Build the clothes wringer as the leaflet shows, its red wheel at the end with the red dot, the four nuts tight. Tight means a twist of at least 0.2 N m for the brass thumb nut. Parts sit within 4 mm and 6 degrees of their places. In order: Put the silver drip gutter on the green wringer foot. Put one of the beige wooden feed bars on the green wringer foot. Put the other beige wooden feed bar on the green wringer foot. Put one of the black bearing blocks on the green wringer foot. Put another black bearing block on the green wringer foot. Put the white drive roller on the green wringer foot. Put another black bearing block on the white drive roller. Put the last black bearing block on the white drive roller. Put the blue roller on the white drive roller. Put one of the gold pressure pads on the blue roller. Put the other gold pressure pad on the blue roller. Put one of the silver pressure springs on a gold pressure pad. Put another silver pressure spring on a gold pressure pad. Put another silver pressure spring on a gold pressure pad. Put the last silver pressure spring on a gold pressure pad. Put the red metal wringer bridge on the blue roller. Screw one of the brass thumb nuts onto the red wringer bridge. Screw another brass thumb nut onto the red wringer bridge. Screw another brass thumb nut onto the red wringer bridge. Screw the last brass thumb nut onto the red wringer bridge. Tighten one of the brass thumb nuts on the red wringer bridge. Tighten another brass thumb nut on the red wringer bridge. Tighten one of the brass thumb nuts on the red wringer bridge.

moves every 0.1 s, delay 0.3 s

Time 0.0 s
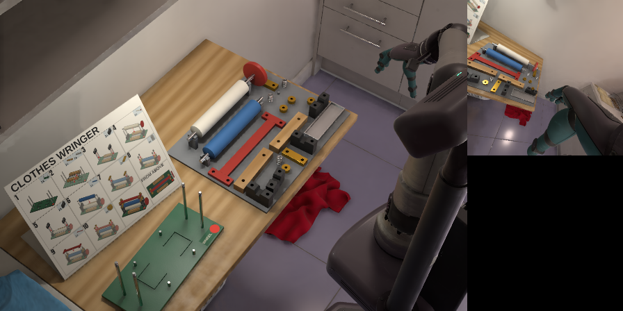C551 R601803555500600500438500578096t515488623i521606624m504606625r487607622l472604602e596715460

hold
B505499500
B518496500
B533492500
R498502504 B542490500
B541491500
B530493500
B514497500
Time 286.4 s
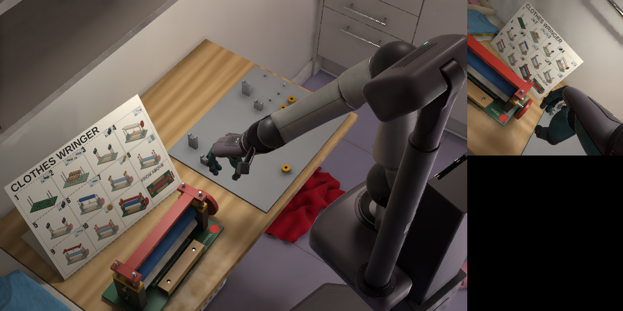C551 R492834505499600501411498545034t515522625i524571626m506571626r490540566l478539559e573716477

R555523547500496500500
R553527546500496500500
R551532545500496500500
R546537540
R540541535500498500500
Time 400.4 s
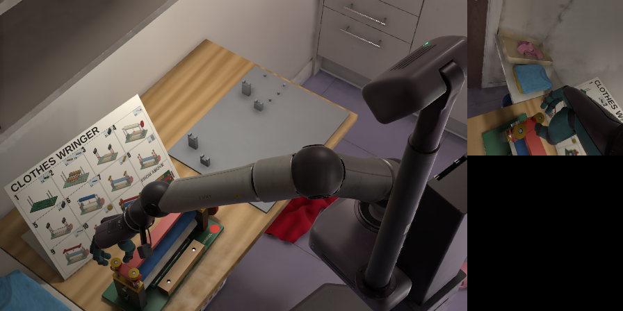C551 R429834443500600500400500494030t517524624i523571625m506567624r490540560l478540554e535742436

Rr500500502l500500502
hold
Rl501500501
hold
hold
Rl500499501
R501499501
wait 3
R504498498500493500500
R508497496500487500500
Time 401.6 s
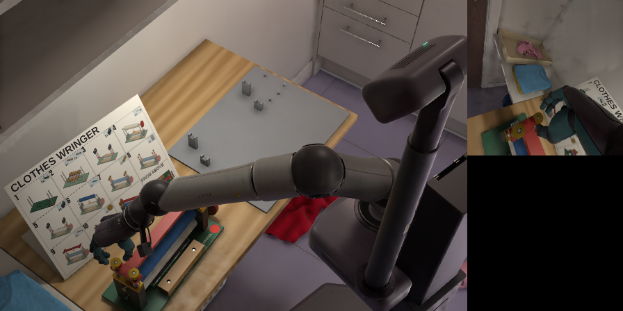C551 R429834444500600500400500494029t515525625i523569625m506568625r490540566l478539560e535742436

R511496494500480500500
R513496492500477500500
R514497492500475500500e497487536
R514498492500474500500e496490534
R514499492499474500500
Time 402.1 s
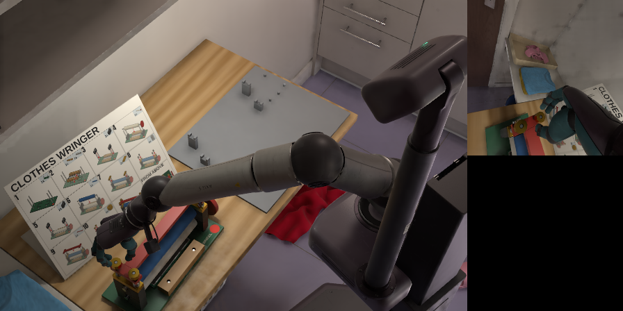C551 R431833442500600500402500480029t515525625i523569625m506568625r490540566l478539560e535740441

R513499492499474501500
R513501492499474500500
R513502492500474500500
R511505494500474500500
R509509495500475500500
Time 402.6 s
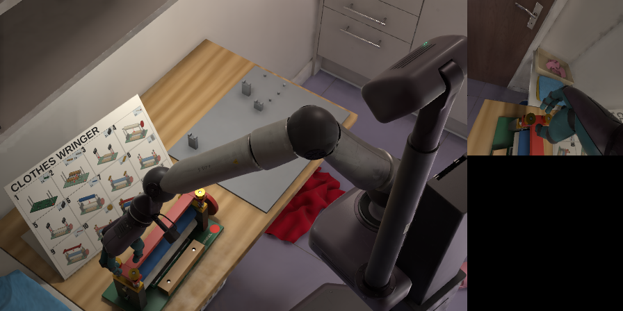C551 R436833439500600500413500450029t515525625i523569625m506568625r490540566l478539560e534735454

R507512497499476500500
R504513498499477500500
R503511499499481500500
R501509500500485500500
R502506500500491500500
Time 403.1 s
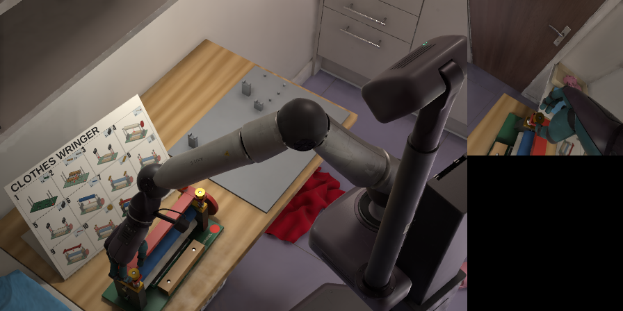C551 R440836437500600500439500421029t515525625i523569625m506568625r490540566l478539560e530737460

R501504501
R502502500500498500500
R501501500
hold
R501500500
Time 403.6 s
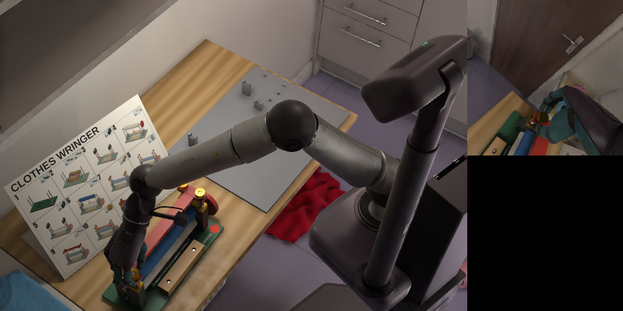C551 R440839437500600500453500412029t515525625i523569625m506568625r490540566l478539560e525741463

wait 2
Rt500512500i500488500m500489500
R502499500500501500500t501511498i500495499m500496499r500500499l501501499
R501499500500502500500t500504500i500496500m500497500r501500500l501500500
Rt501513496i499494498m500494498r500500499l500500499
Rt503528489i498485495m499486494r500500497l500500498
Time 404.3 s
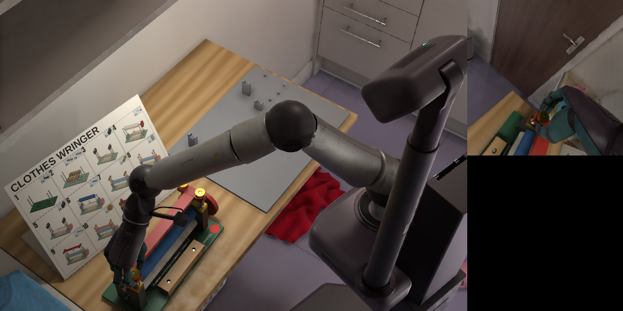C551 R440840437500600500453500412024t515527625i524567626m506566625r490540566l478539560e524742463

Rt505541479i497478491m499480490
Rt506542478i497478491m499480490r500500497l501501497
Rr500500497
R502498499500503500500t506540479l501501498
R502498499500508500500r500500497l500500498
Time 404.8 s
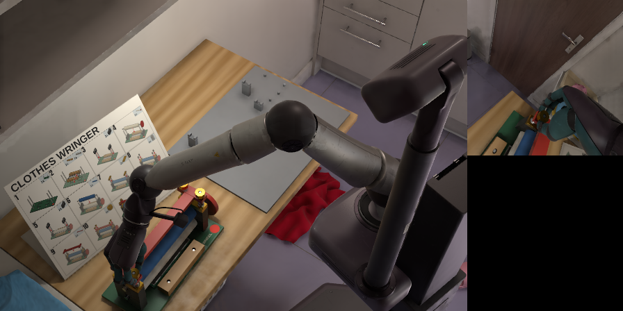C551 R440840437500600500452500412016t514531624i524563625m506562625r490540563l479539558e525741463

R502498499500514500500t507540479l500500498
R502498499500520501500r500501497l500500498
R501498499500523501500
R501498499500526500500r500501498l500501498
R501498499500526500500
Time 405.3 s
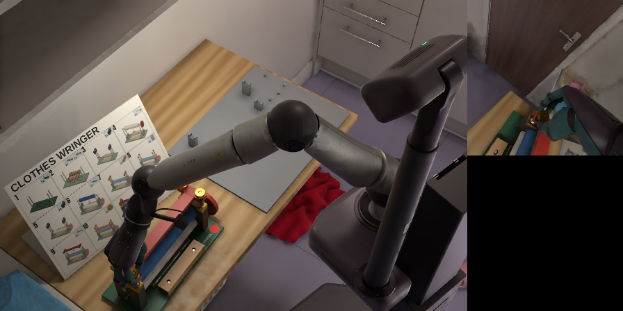C551 R440840437500600500446500416014t514532624i527561625m507563625r490540559l479540554e526740462

R501498499500527500500
R501498499500527501500t508540479r499501499l500501499e514494480
R501498499500527501500
R501498499500527501500
R501498499500527500500
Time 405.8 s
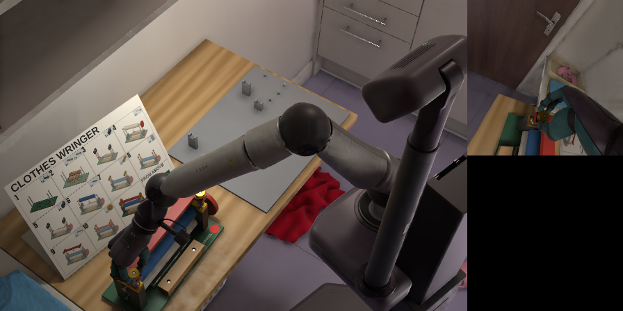C551 R440840437500600500421500439014t514532624i527561625m507563625r490541557l478541552e531737456

R501499499500527500500
R501499500500527500500t510540478i493480491r500501500
R501498500501523500500
R501498501501515500500
R501498501
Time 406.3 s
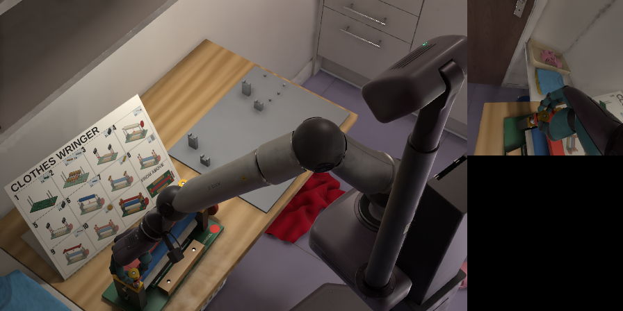C551 R440840437500600499404500471014t513532624i527560625m507563625r490542556l478542551e537736445

hold
Rt513541478
hold
R501498501500501501500t510532487i500483494m499484493
Rt503512497i500494498m500494498
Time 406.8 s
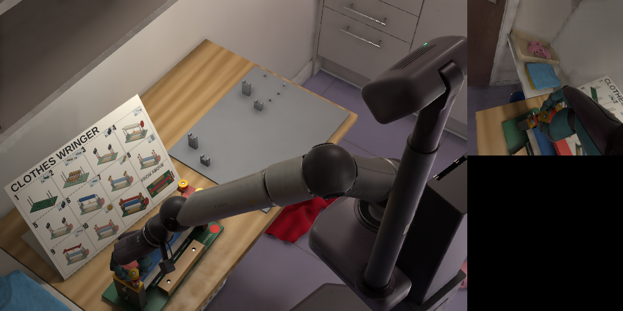C551 R440840436500600500400500490016t512532624i521562625m507563625r490543556l478542551e540739434

Rt499499500i499501500m500501500
Rt499497500i498503500m500503500
Rt499496500i499505500m500505500
Rt501494500i501507500m500506500r500499502l500498504
Rt502496500i502505500m500503500r500498506l500499503
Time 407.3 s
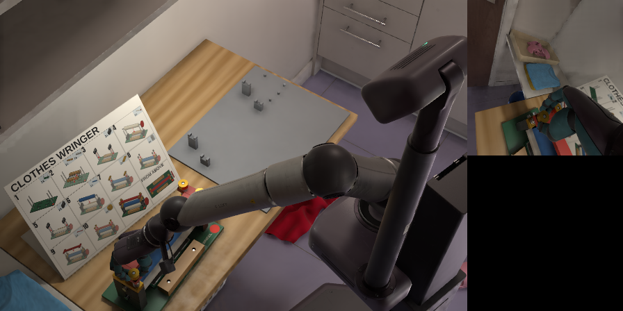C551 R440840437500600500400500491018t512530624i522563625m507563625r490543556l478542551e540739434

Rt503498500i502500500r500499504l501498505
Rl501500503
Rt501501500r500500502l500500503
Ri501500500l500500502
Rr500500502
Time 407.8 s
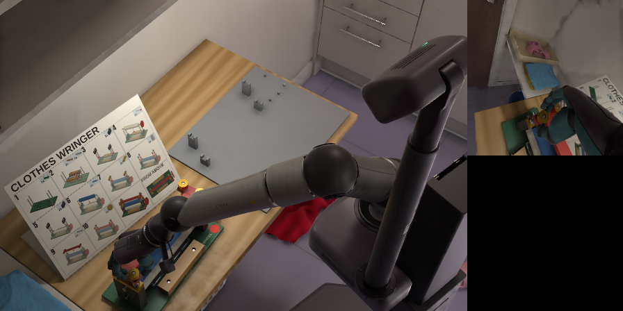C551 R440840437499600500400499491031t514524624i523570625m507570625r490541561l478540555e541739434

R501500501500497500500r500500502l501500501
R501501501500483499500r500500502l501500501
R501500501500467499500r500500502e477488559
R500499501500451500500l500499501
R500498500499440501500r500499501
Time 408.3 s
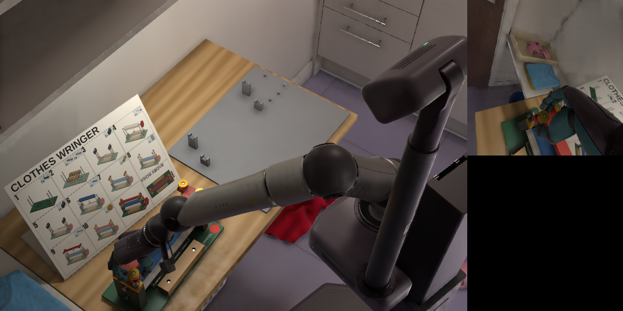C551 R440840437500600500401500490029t514525624i524569625m507570625r490541564l478540558e540739434

R500497499499433501500m500501501r500499501
R500497499498429501500
R500497500498428501500
R501498501498427500500
R502499502499427500500
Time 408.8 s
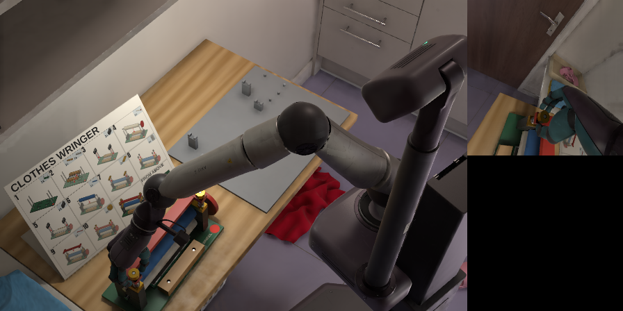C551 R439840437500600501432501427029t514525624i524569625m507569625r490540566l478539559e530737458

R502500502500427499500
R503500502500438499500
R503500502500459499500
hold
hold
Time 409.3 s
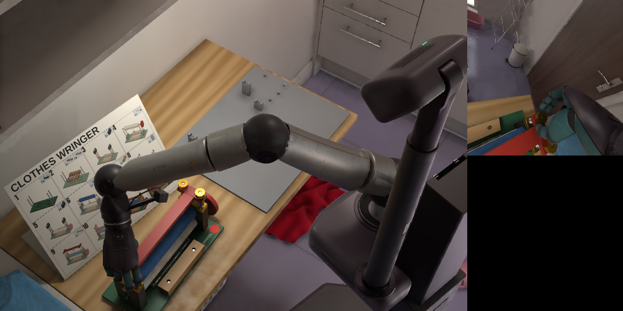C551 R439840436499600500516500401029t515525624i524569625m506569625r490540566l478539559e513755467

hold
hold
hold
hold
hold
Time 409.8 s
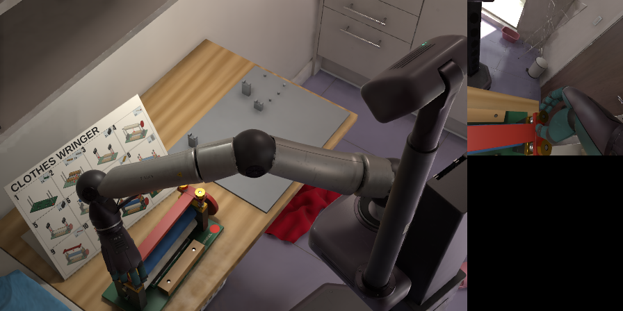C551 R439840437500600500550500413029t515525624i524569625m506569625r490540566l478539559e507766466

R502499499
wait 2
Rt500511500i500489500m500489500
R502499500500501500500t501509498i499496499m500496498
R503499501500502500500t500503500i500497500m500497500
Rt501510497i499495498m500495498
Rt503525491i498486496m499486495r500501498l501501498
R502499500t506539482i497480493m499480491r500500497
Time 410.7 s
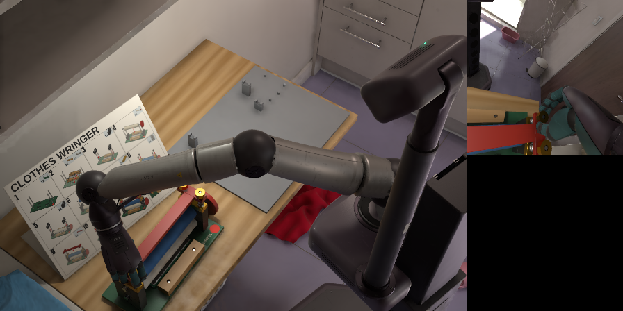C551 R439840437500600500549500413020t515529625i524564625m507564625r490540566l478539559e507766465

Rt507542479i497480492m499479490r500500497l501500497
Rr500500497l500500498
R502499500500502500500m496479489r500500497l500500498
R502499501500507500500r500500497l500500498
R502499500500512500500t506540480i496483493r500500497l501501498
